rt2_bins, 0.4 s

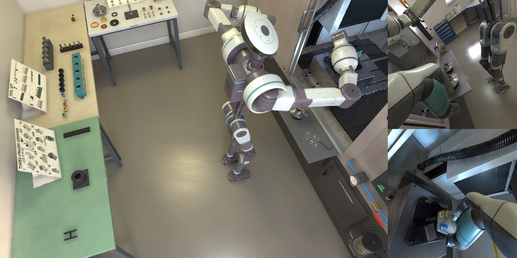R 794 143 336, 46 -28 -84, 53 85 0, 26, tips 21 26 153, 22 90 154, 9 54 93. L 369 419 201, 2 1 -100, -6 100 1, 19, tips 22 -31 153, 23 -85 155, 9 -55 93. Base. Camera -615 -1071 1805, 11 52 -84, 96 -28 -5

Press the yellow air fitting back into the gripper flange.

0 137 155 127 118 114 131 198 128 128 128 128 128 128 128 128 128 128 128 128 128 128 128 214 128 128 128 128 128 128 128 128 128 128 128 128
